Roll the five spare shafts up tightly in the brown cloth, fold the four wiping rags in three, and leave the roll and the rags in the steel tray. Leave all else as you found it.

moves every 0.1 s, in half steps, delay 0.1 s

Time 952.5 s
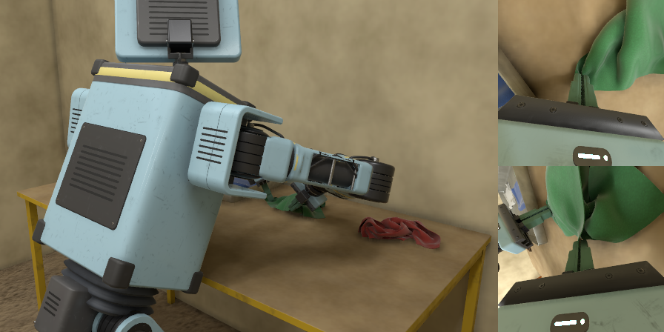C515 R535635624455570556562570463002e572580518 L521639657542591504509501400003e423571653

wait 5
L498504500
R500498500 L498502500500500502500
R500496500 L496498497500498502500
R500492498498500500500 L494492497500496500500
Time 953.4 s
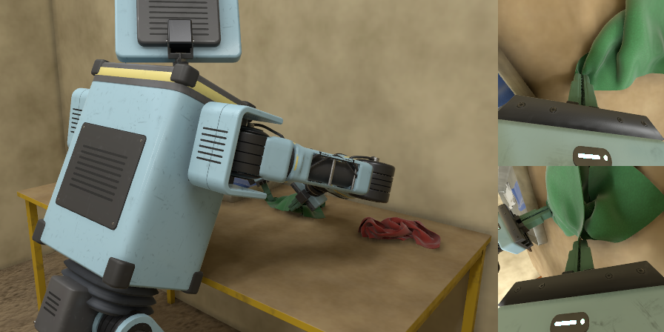C515 R535634623455570556562570463002e572579518 L521639657542591504510500400003e423571653

R500486498498500498500e506480501 L492482497500494500500
R501482496499500496500 L490474497500490502500
R501476494497502493500 L489466494500484502500
R503470492497502493500 L485460494500478502500
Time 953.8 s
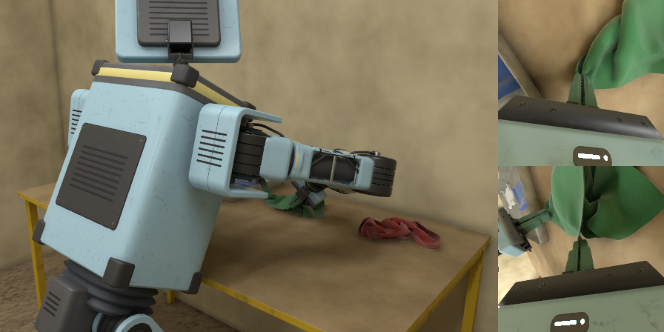C515 R535631623457571555563568462002e573576518 L519635656541591507516500401003e421570654

R503464492497502492500 L481454491497474504500
R503464492495502491500 L479452491497474504500e493468505
R505462493495502491500 L477450491499472504500e491464505
R505460493497500492500 L477450491499472504500
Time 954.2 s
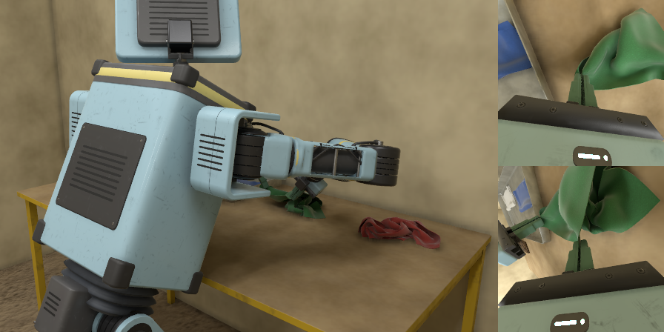C515 R536623621462575554566563459002e575570517 L515625654538592513534500406003e419564655

R503456492497500492500 L479450489497474504500
R503452492497502492500 L481446489497476504500
R503448494497502492500e505458497 L483444491497478504500
R503442496497502493500e502456500 L485440492497478504500
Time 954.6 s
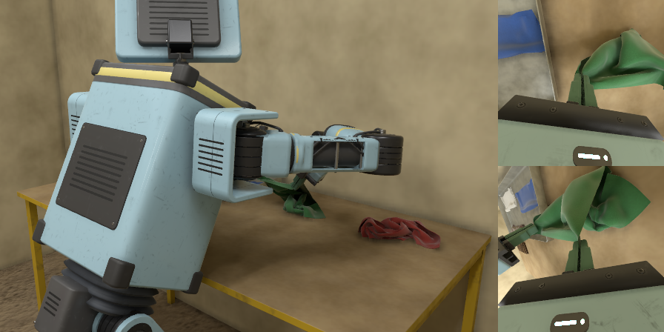C515 R537614620467579553570558457002e576563516 L510614652533593519551500414003e417558656

R503438496497502493500e500458502 L487436492500480502500
R503436496499502494500e500460498 L487434492500482502500
R503436496499500494500e501462496 L487436492498484502500
R503436496497500493500e498462498 L489436492498484502500
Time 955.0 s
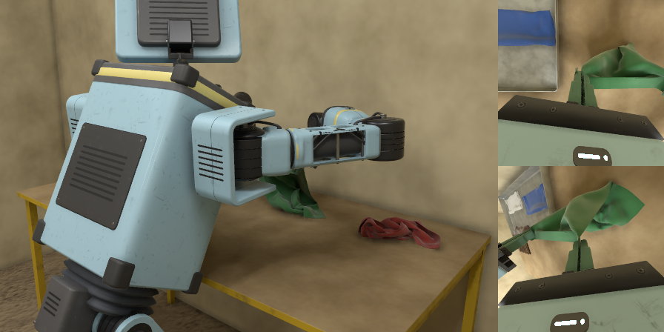C515 R537600619472581552572554456002e576554516 L507600650528593523563500422003e417551656

R504434499497502493500e496462501 L489434494500484502500
R504434499499502494500e496464499 L489434494499484504500
R505436497499502494500e496466497 L487438494497486504500
R505434497e494464501 L489434494500488502500
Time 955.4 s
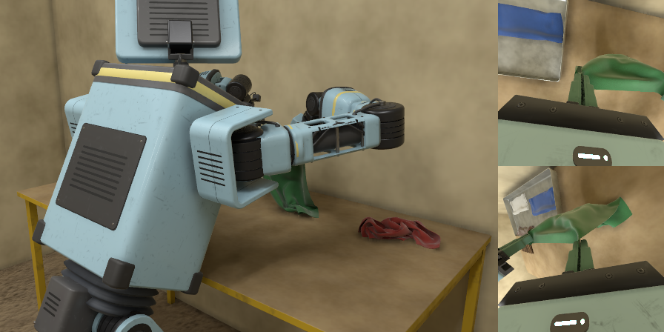C515 R538586618475582551574550455002e575546516 L505586648525594525572499430003e417544655

R505434497499502496500e494464501 L490432497500490502500
R505434497499502496500e492464499 L494434499e505478495
R505436497501502496500e492468499 L496438501e505466491
R504434499e492468499 L496436501
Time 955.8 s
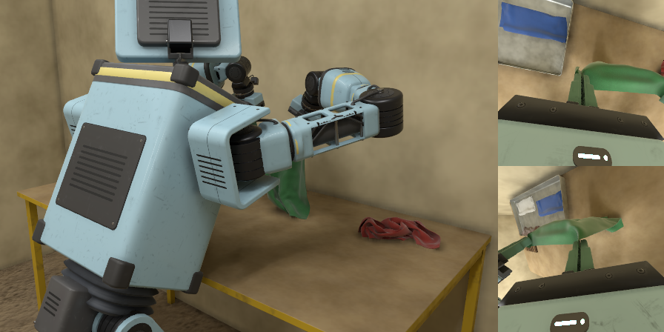C515 R538570618478583552575548455002e574537516 L504570647523594525575499434003e418535653

R503432496e490466503 L496432501
R503436496500502498500 L494436501
R504442499501502496500 L496442501
R506450499 L498450502
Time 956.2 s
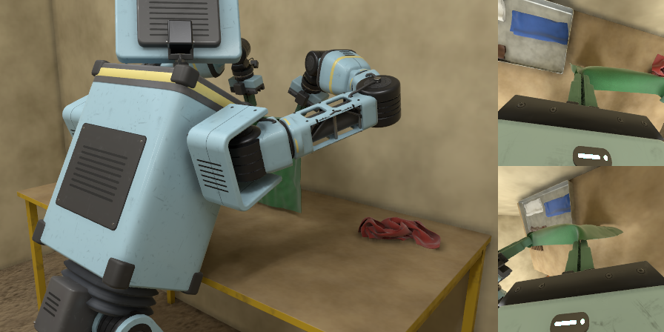C515 R537558617478582553575548456002e572532516 L503558647523594525575499434003e419530651

R504464499500502498500 L497464504
R504478499 L497478504
R506490499 L497490504
hold
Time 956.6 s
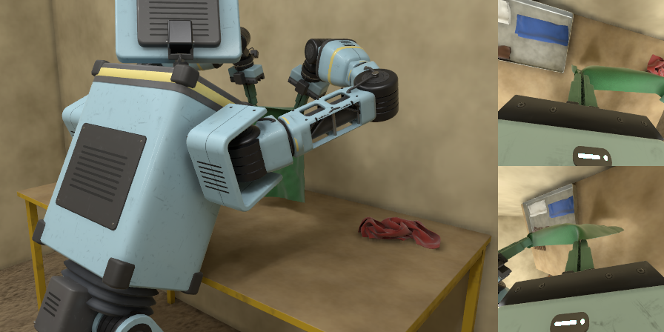C515 R537551617479582553576548456002e571529517 L503551646523594525575499434003e420526649

hold
hold
hold
hold
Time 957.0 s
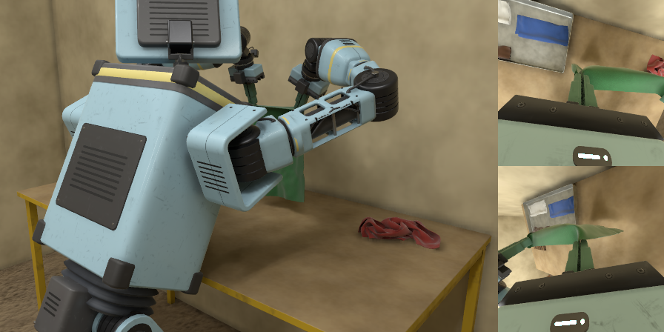C515 R537550617479582553576548456002e571529517 L503550647523594525575499434003e420526649

hold
hold
hold
hold
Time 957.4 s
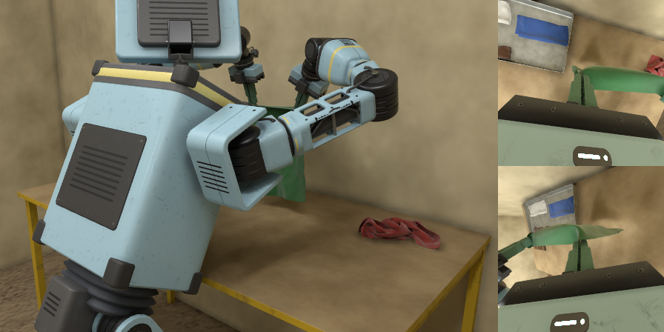C515 R537550617479582553576548456002e571529517 L503550647523594525575499434003e420526649

hold
hold
hold
hold
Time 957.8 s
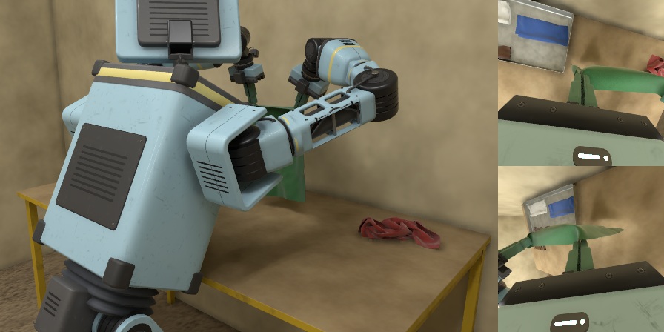C515 R537550617479582553576548456002e571529517 L503550646523594525575499434003e420526649

hold
hold
hold
hold
hold
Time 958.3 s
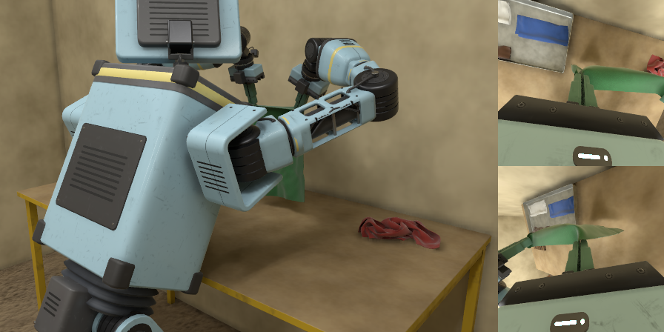C515 R537550617479582553576548456002e571529517 L503550646523594525575499434003e420526649

hold
hold
hold
hold
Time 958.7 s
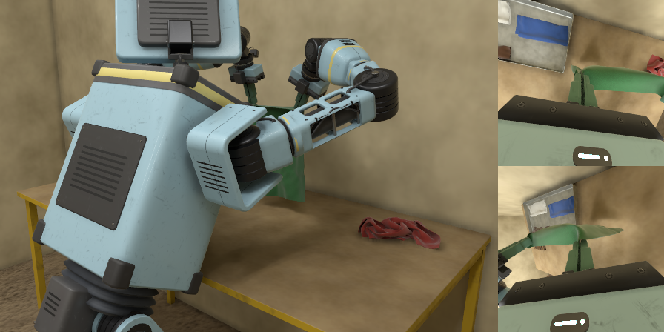C515 R537550617479582553576548456002e571529517 L503550646523594525575499434003e420526649

hold
R508502503 L501502508
R513502508498502498500 L506502513
R522502517496502497500 L513502520
R529502524494504497500e489492521 L520504529
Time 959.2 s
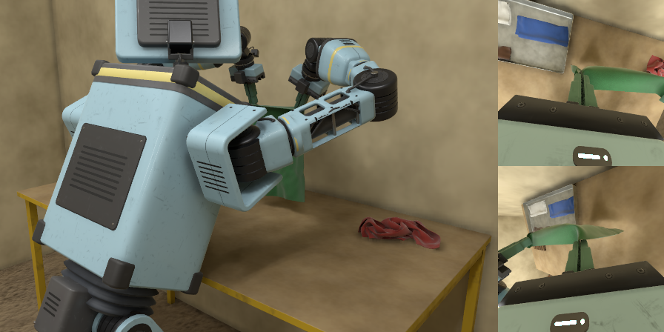C515 R538550618479582553576548456002e570529518 L504550647523594525575499434003e421526649

R534502531495504495500e484488528 L527504536
R537502536495504495500 L530504541
R537504538495504495500 L532504541
R537502538495504495500 L532502541e526498490
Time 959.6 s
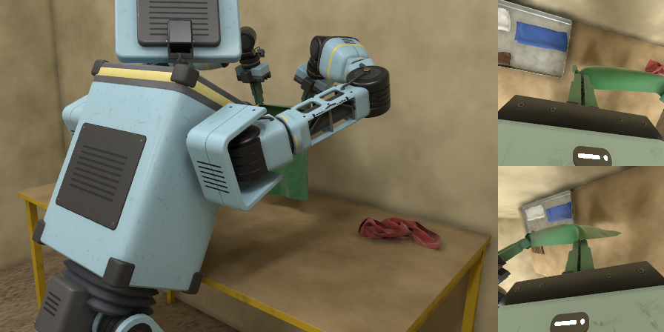C515 R543551625481584550576545453002e567528524 L510550654523594525575499434003e426526648

R535502535495504495500 L529504539e526498490
R530502531494504497500 L525502534e524498489
R523502522 L517502525
R516502512496502497500 L510502516
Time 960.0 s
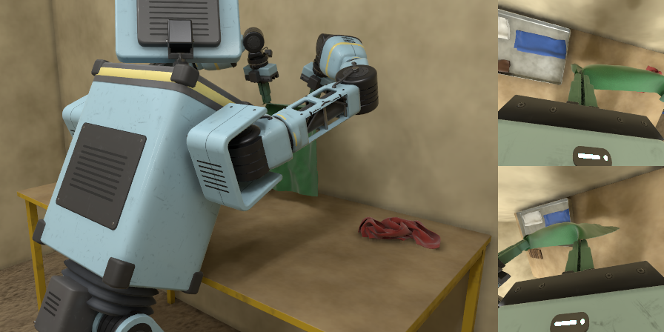C515 R549550632483586547576542451002e563527532 L516551661523594525575499434003e432526646

L504502511
R506504501
hold
hold
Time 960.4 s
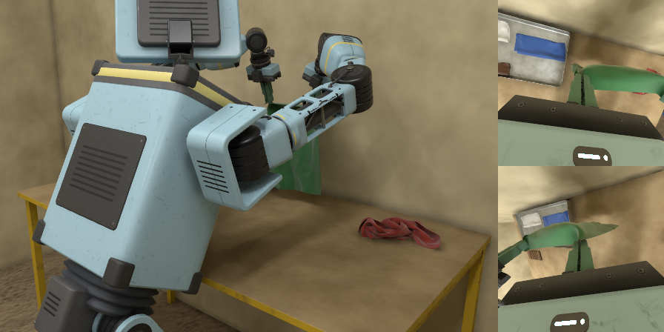C515 R551550634484587546576541450002e561527535 L518550663523594525575499434003e433526645

hold
hold
hold
hold
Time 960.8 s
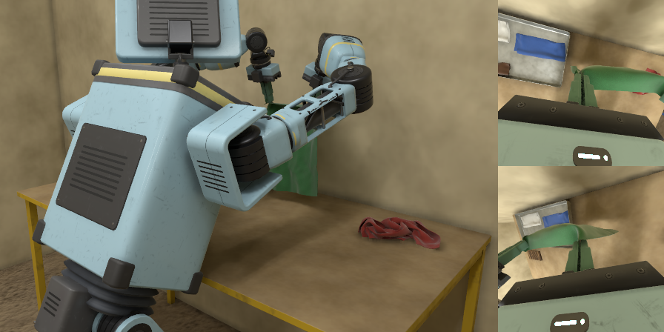C515 R551550634484587546576541450002e561527535 L518550663523594525575499434003e433526645

B500501500
B500504500
L497502504 B500507500
B500512500
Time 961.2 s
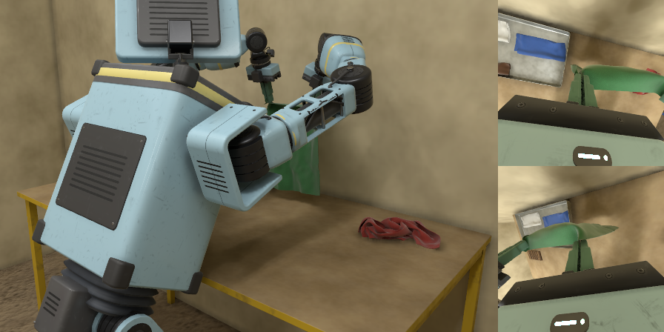C515 R550550635484587547576541450002e560527536 L517550663523594525575500434003e432526646

B500516501
B500520501
B500523501
B500526500
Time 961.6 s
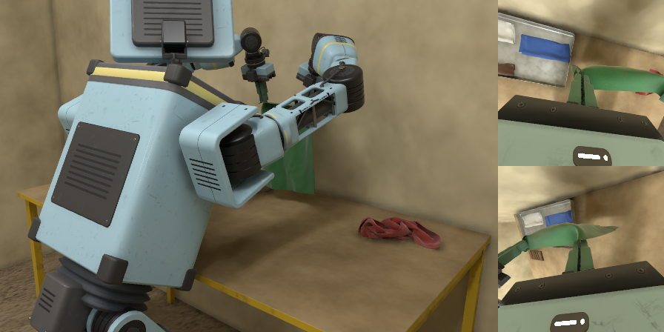C515 R546550639483587546576541450002e556527540 L512550667523594525576499434003e428526650

B501529500
B501532501
B500534501
B500536501
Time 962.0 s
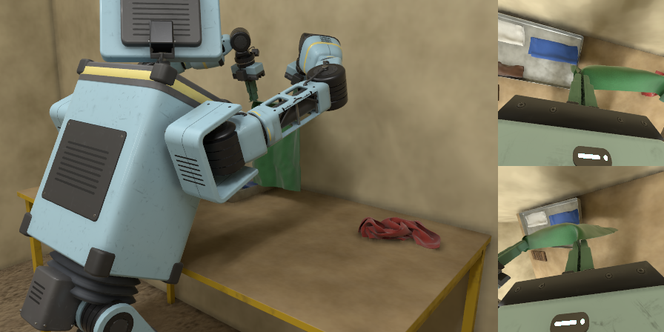C515 R536550647483587546576541450002e547527548 L503550676523594525576500435003e419526658

B500537501
B500538501
B500539501
B501539501
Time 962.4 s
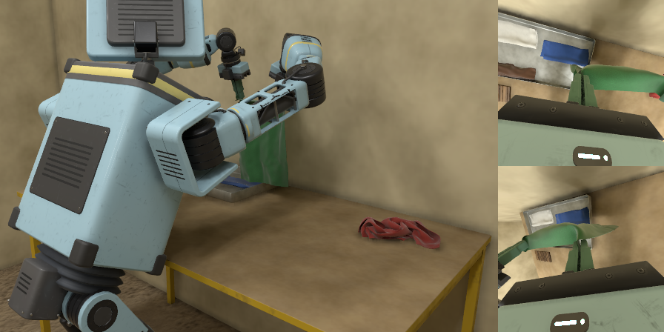C515 R524550658483587546577541451002e534527559 L491550686523594525576499435003e406526669

B501538501
B500536501
B500535501
B500533501
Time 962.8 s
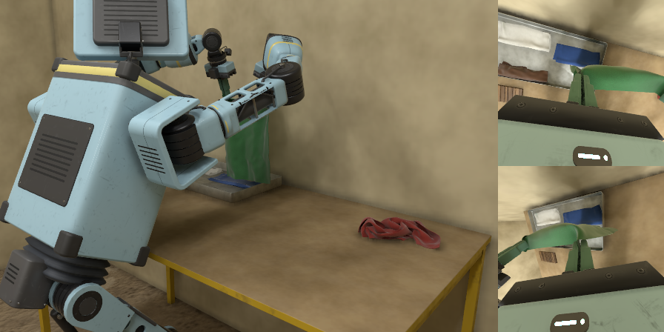C515 R511550670483587546577541451002e522527571 L478550698523594525576499435003e394526680

B500531501
B500529500
B501526500
B501522501
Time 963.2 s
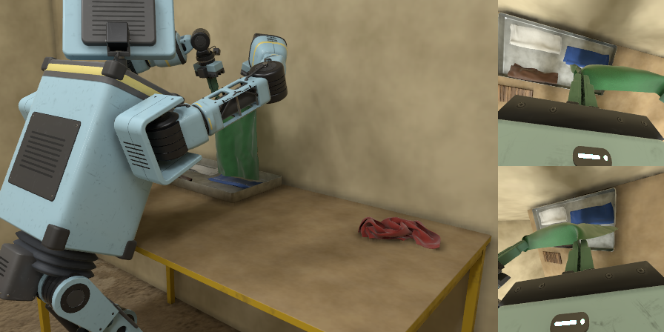C515 R501550679483587546577541451002e512527580 L467550707523594525576499435003e383526688

B500518501
B500515500
B500511500
B500506500
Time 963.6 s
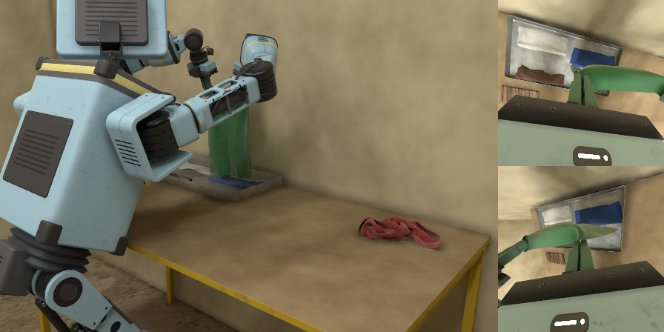C515 R494550685483587546577541451002e506527586 L461550713522594525576499435003e377526694

hold
hold
hold
hold
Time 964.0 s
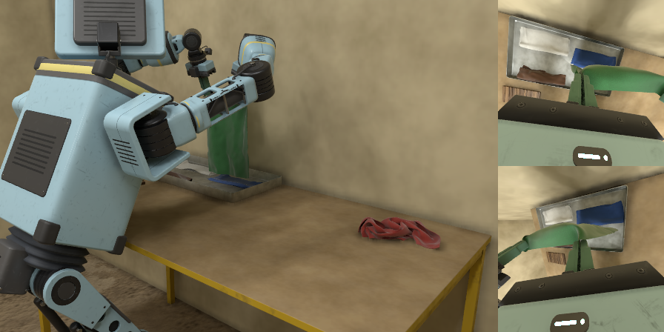C515 R494550685483587546577541451002e505527586 L460550713522594526576499435003e376526695

hold
R500500500500500500500 L500500500500500500500
hold
hold
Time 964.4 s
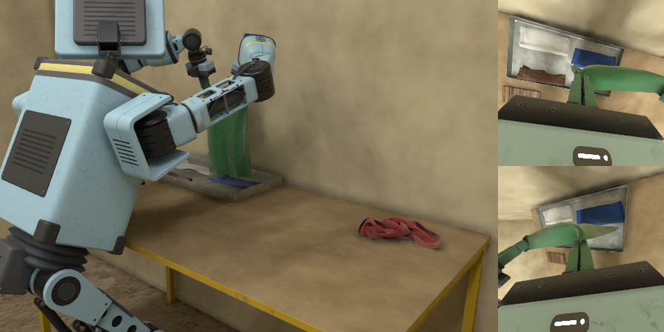C515 R493550686483587546577541451002e505527586 L460550713523594525576499435003e376526695

hold
hold
hold
hold
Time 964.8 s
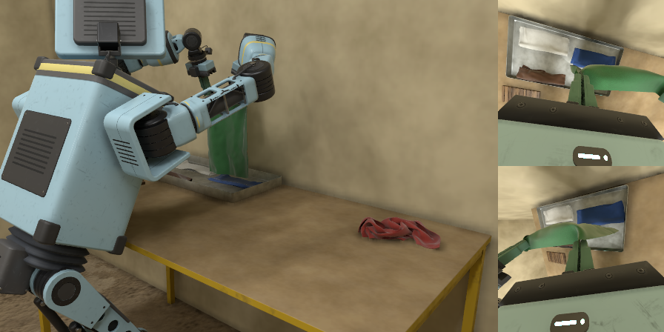C515 R493550686483587546577541451002e505527586 L460550713523594525576499435003e376526695

hold
hold
hold
hold
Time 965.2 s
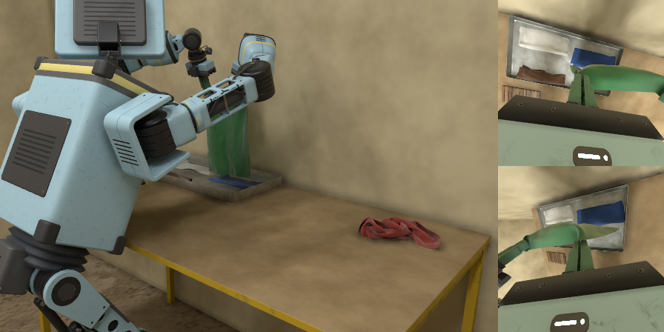C515 R493550686483587546577541451002e505527586 L460550713523594525576499435003e376526695

hold
R502508500 L499508504
R502514500498502498500 L497514504
R502524502497502495500 L497522504
R500532502495504495500 L497530506
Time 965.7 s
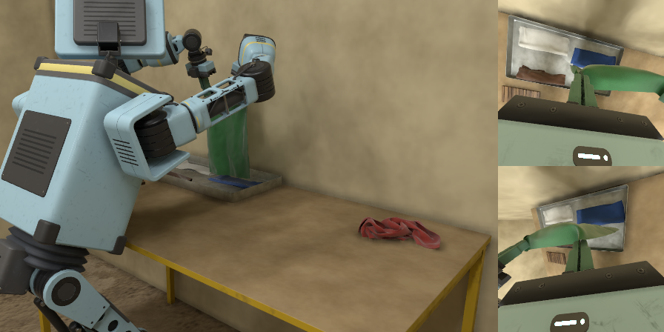C515 R493551686483587546577541451002e505528586 L460551713523594525576499435003e375527695

R497542504495504493500 L497540508
R497546504495504493500 L495546507
R498544502495504493500 L495544505502502500500
R496542499 L493542503
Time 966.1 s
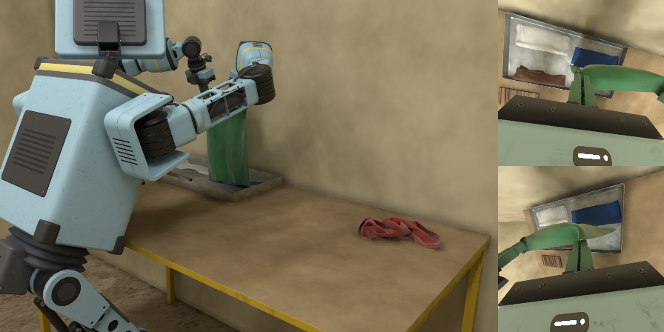C515 R492559686487589544577536448002e505530587 L459558714523594525576499435003e374530698

R495536495497502495500e504506499 L492536499
R495532493e505500491 L492532497
R493524491498502498500e508504489 L491526493
R492520487e510506489 L489520490
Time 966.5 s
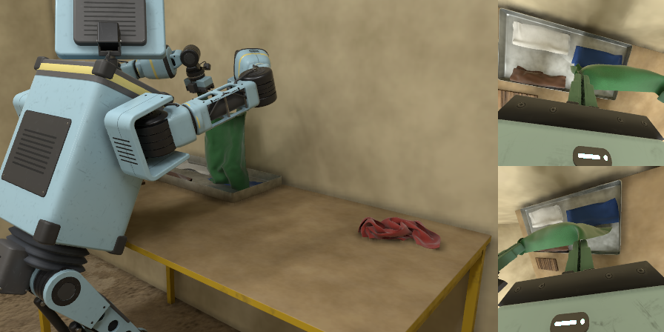C515 R491566686491590542578533446002e506531587 L458566714523594526576499435003e371534700

R490518484e510504487 L488518488
R490514484e511504483 L486516488
R488514484e508500489 L484512486
R488514484 L484514486500500502500
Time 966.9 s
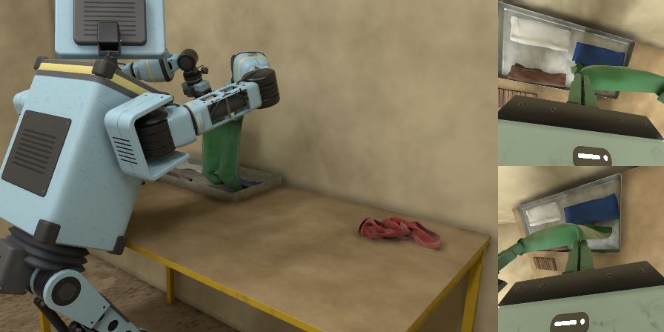C515 R488569683491590542578533446002e508532584 L456569711523594526576499434003e368536701

R488512482 L484514486e483498504
R486514482 L486514486
R486516482 L486514484
R488518484 L484518486
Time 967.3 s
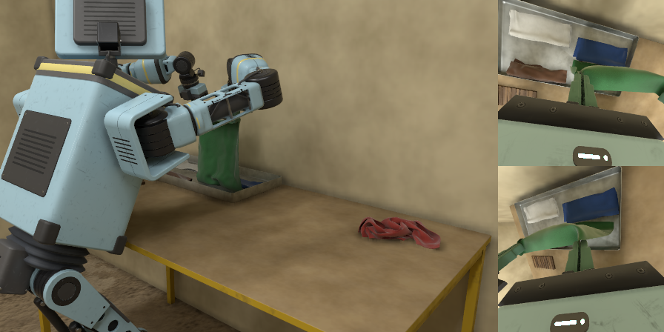C515 R485571679491590542578533446002e510532581 L453571707523594526576500434003e365536702

R488518484 L484518486
R488520484 L486520486
R488522482 L486522486
R488524484 L486524486
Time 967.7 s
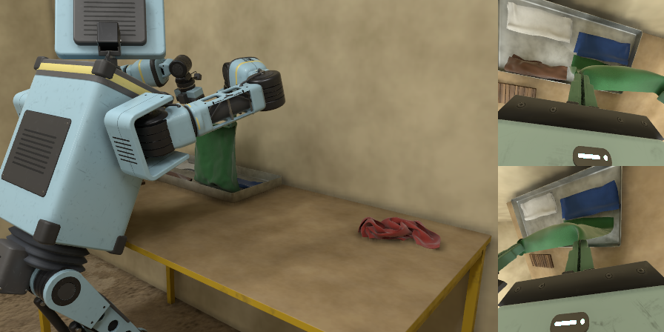C515 R482575676491590542578533446002e512533579 L450575704523594526576500434003e362537703

R488526484 L486526486
R488530484 L486528486
R488532482 L488530486
R488532482e505502491 L488530486
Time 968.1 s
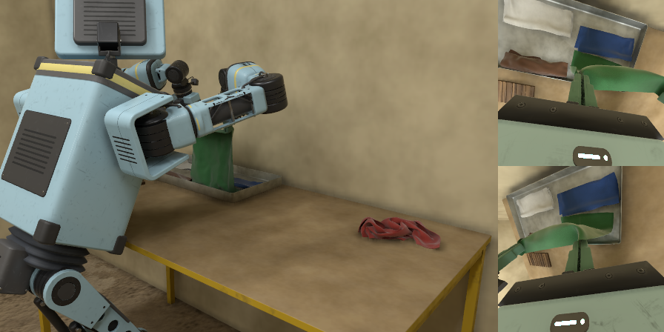C515 R480580673491590542578533446002e513535577 L447580700523594526576500434003e360540704

R486530484 L486530488
R486530484 L486532488
R486534484 L486534486
R488530484 L488530486
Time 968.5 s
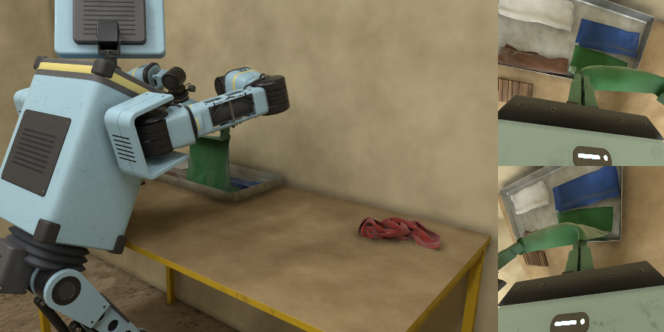C515 R477586669491590542578532446002e514536575 L444586697523594526576500434003e358542705

R488528484 L488526488
R490522486500500500500 L490522488
R493516491 L493516493
R497512493 L497510495
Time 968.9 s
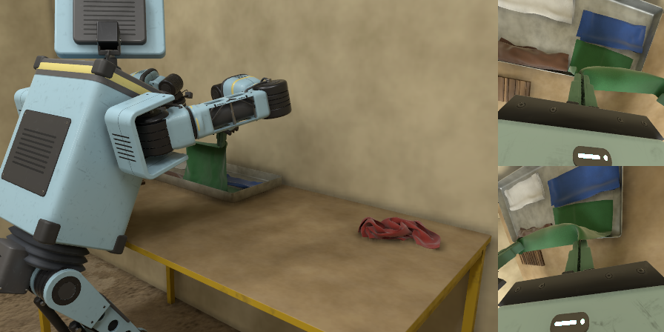C515 R474591666491590542577533446002e515538574 L442591695523594526575500434003e356545705

L498506498
hold
hold
hold
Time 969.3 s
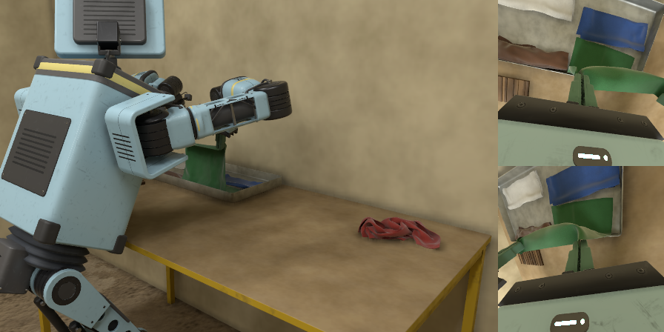C515 R474593665491590542578533446002e516539574 L441593694523594526575500434003e356546705

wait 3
R504502503 L501502504
R506506503 L505506507
R509512507 L510512514
R511514510 L515514518
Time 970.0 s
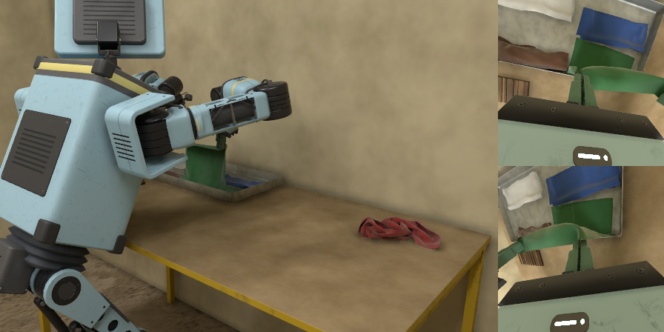C515 R474594666491590542577533446002e516540574 L442593695523594525575499434003e356546705

R513516510 L519516521
R514516512 L519516521e514500498
R514518512e499506504 L519518521
R512518512 L519516521
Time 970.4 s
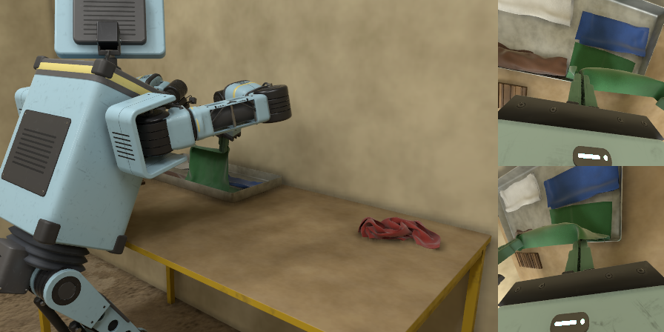C515 R477597668491590542577533446002e516542575 L446597699523594525575500434003e359547705

R514516512 L521516521
R514520512 L521520523
R514518512 L519518523
R512520512 L519518521
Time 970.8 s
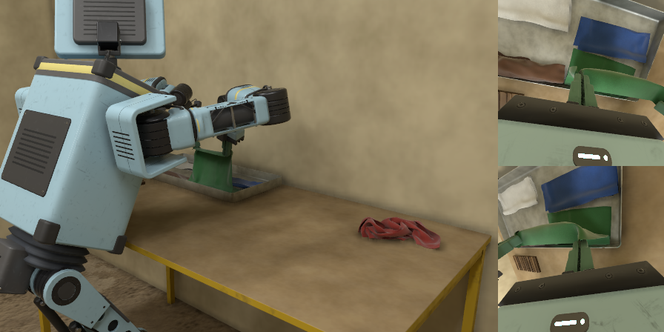C515 R479601671491590542577533446002e515544577 L450601703522594525575500434003e362549705

R514520512 L519520521
R516522514 L517524521
R516524516 L515526520
R516526516 L515526520
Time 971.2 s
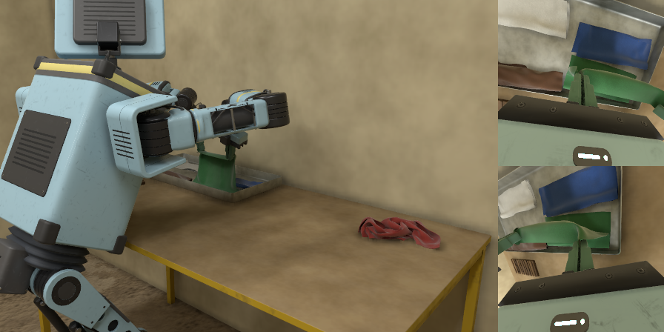C515 R482605674491590542577533446002e515547578 L454605707523594525575499434003e365552704

R516526516 L517526521
R516526516 L517526521
R516526516 L515526520
R516526516 L515526520
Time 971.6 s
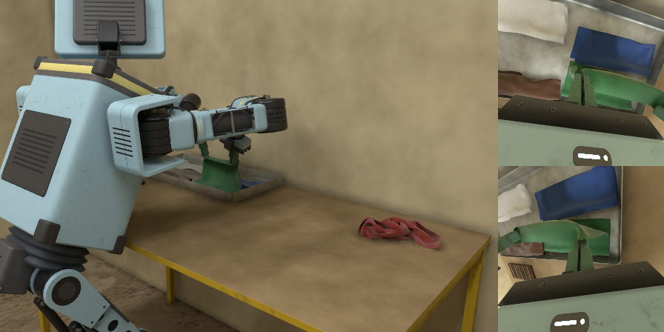C515 R485611678491590542577533446002e514551581 L458611711523594525575499434003e368555704

R516526516e494512511 L515526520
R516526516e494512511 L515526520
R516526514e492510515 L515526520
R514526514e492512513 L513524520
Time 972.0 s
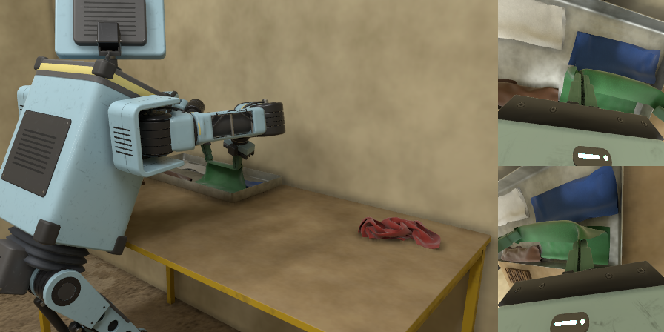C515 R489617681491590542577533446002e513554584 L461617715523594525575499434003e372558703

R512524512 L510524516
R511528508 L508528511
R509522507 L506522511
R507522505 L505522509
